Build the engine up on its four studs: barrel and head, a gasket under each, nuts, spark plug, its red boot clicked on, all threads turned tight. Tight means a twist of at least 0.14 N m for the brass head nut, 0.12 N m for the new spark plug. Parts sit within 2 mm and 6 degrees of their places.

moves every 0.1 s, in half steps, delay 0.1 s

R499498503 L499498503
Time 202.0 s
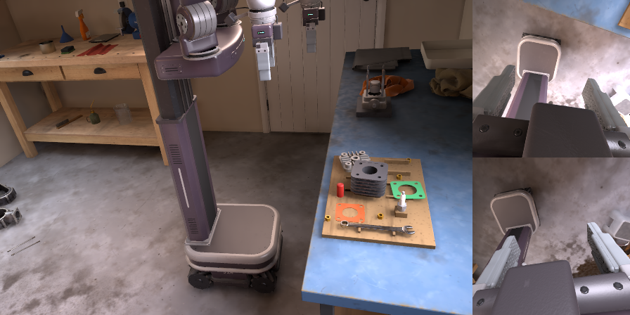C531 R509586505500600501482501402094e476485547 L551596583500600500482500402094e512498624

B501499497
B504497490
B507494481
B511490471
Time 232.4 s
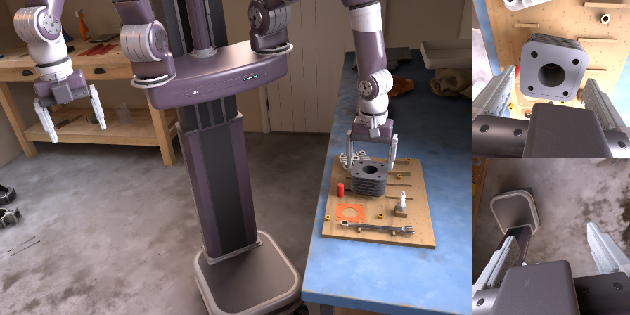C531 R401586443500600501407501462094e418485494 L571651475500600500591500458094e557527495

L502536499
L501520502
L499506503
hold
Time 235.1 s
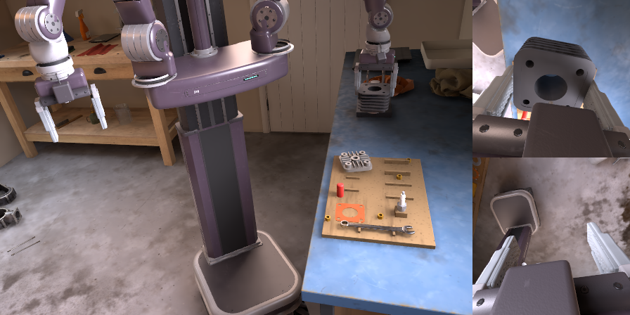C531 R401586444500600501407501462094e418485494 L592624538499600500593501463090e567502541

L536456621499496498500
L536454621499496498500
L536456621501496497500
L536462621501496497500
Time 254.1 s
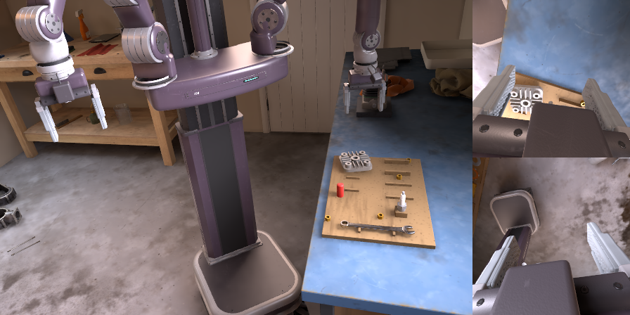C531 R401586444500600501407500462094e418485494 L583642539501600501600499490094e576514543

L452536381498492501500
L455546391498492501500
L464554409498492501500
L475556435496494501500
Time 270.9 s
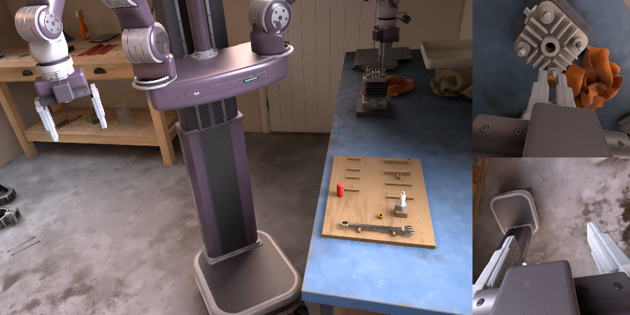C531 R401586444500600501407501462094e418485493 L624629614500600500478500597012e577525588

hold
hold
hold
hold
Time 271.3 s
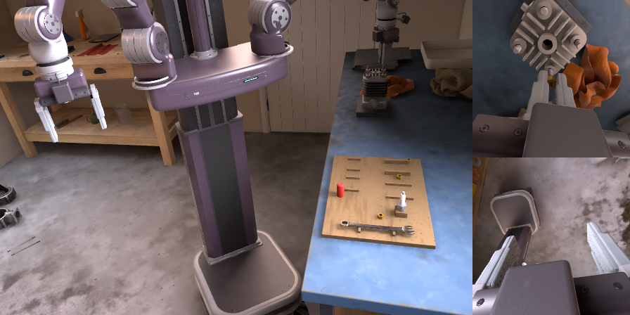C531 R401586444500600501407501462094e418485493 L624629615501600500477500597012e578526589

L497498499
L497498497
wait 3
L497500499
L497504499
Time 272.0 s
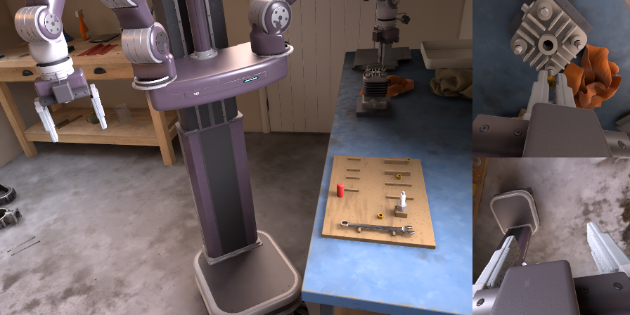C531 R401586444500600501407501462094e418485493 L624629614501600500477500597012e578526589

L497510499
L499514498
L499516498
L498514501500500500500
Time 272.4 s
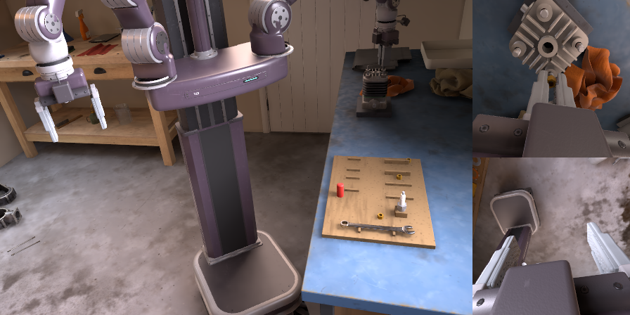C531 R401586444500600501407501462094e418485493 L624631614501600500477500597012e578527589

hold
hold
hold
L500500500500548500500
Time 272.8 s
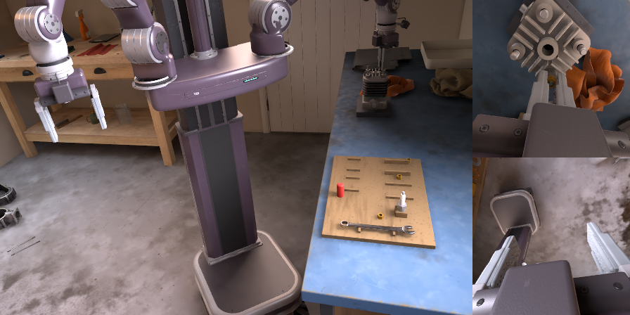C531 R401586444500600501407501462094e418485493 L624633614500600500477500597012e579529590

L500500500500598500500
L500500500500620500500
L500500500500622500500
L498500501500622500500
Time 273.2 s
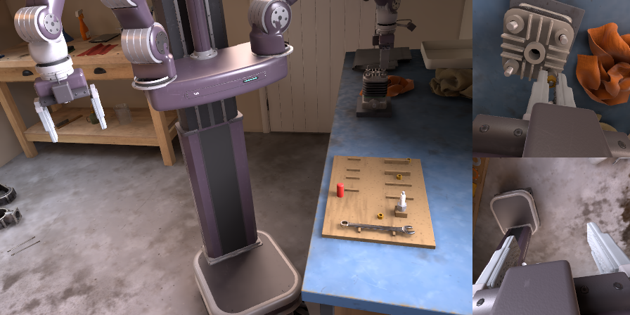C531 R401586444500600501407501462094e418485493 L624633614500600500532500595012e579529589

L498500501500622500500
L498500501500622500500
L500500500500620500500
L500500500500620500500
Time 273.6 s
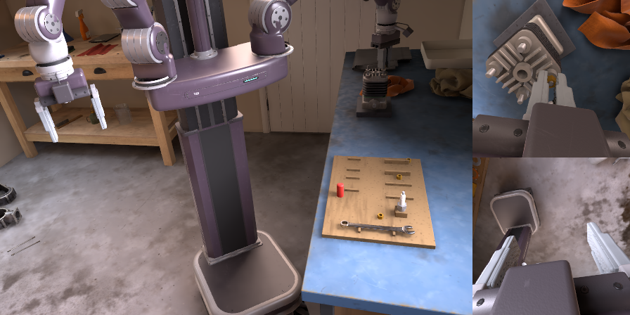C531 R401586444500600501407501462094e418485493 L624633614501600500594499535012e579529590

L500500500500622500500
L500500500500622500500
L500500500500622500500
L498500501500622500500
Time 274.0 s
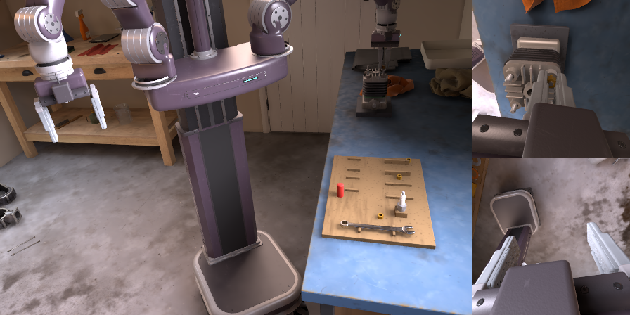C531 R401586444500600501407501462094e418485493 L624633614501600500586499449012e579529590

L498500501500622500500
L498500501500622500500
L498500501500620500500
L498500501500620500500
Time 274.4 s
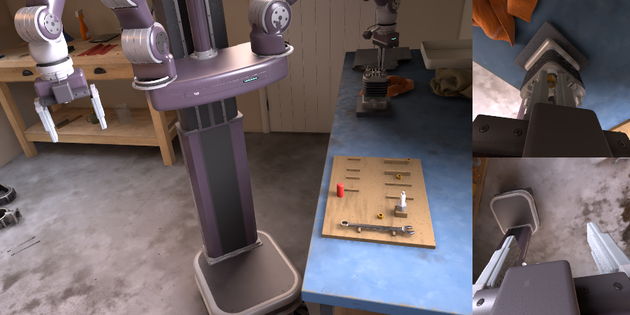C531 R401586444500600501407501462094e418485493 L624633614500600500515500401012e578529590

L498500501500622500500
L498500501500622500500
L498500501500622500500
L498500501500622500500
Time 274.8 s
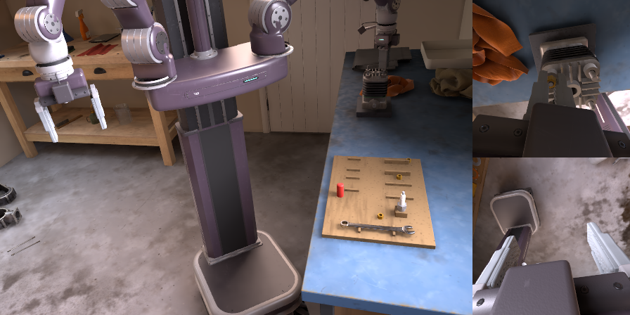C531 R401586444500600501407501462094e418485493 L624633614500600500433500426012e579529590

Re500498500 L498500501500622500500e505494502
L498500501500622500500
L498500501500622500500
L498500501499620498500
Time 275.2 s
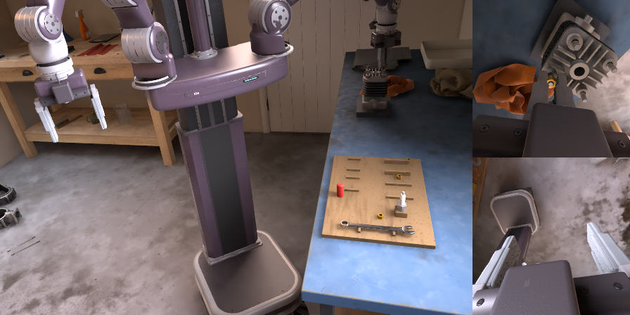C531 R401586444500600501407501462094e418485493 L624633614500600500400500505012e579528590

L498500501499612498500
L498500501502572499500
L498498501502528499500
hold
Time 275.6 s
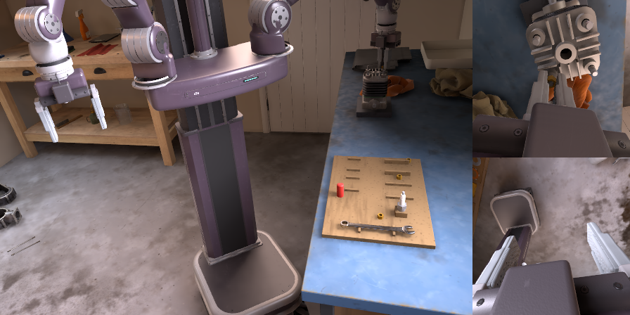C531 R401586444500600501407501462094e418485493 L624633614500600500430500571012e579528590

L498498501500500500500
hold
L498498501500492500510
L498498501500452500508
L498500501500408500500
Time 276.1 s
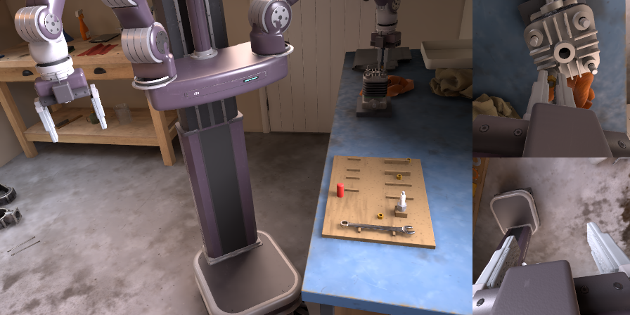C531 R401586444500600501407501462094e418485493 L624633614500600500430500571021e579528590

L499498498500384500500
L499498498500380500500
L499498498500380500500
L497498499500380500500
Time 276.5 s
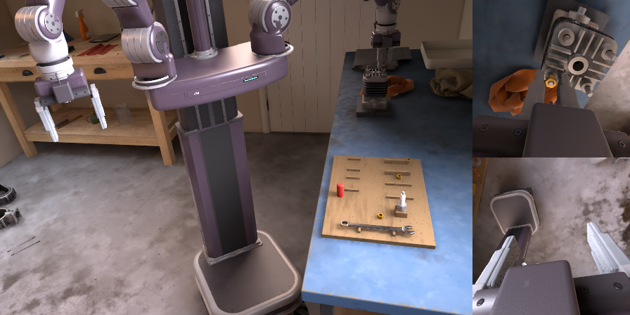C531 R401586444500600501407501462094e418485493 L624633614500600500400500504020e579528590

L497498499500380500500
L498498501500380500500
L500498500500380500500
L499498498500382500500
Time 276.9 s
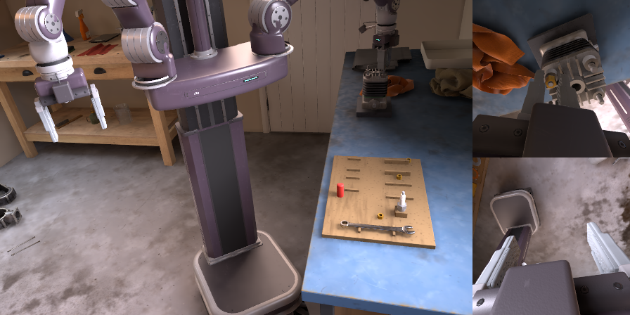C531 R401586444500600501407501462094e418485493 L624634614501600500433500426020e579529590

L499498498500382500500
L497496499500380500500
L497496499500380500500
L497498499500380500500
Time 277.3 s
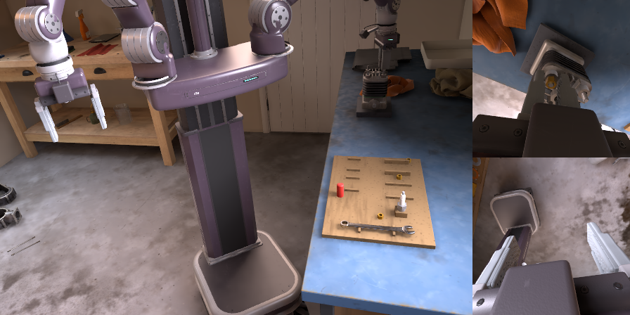C531 R401586444500600501407501462094e418485493 L624633614501600500513500401020e579529590

L498498501500380500500
L498498501500380500500
L499498498500380500500
L499500498500380500500
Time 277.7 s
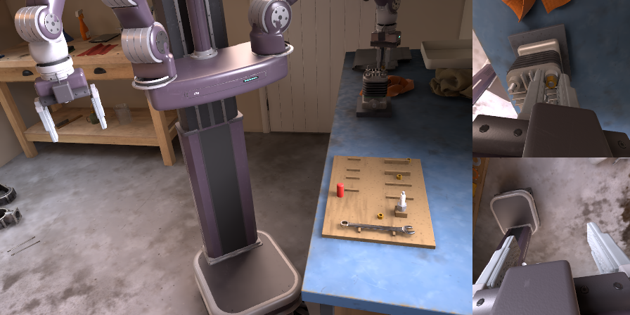C531 R401586444500600501407501462094e418485493 L624633614500600500585500447020e579529590

L497498499500382500500
L497498499499382498500
L498498501499380498500
L498498501500380500500
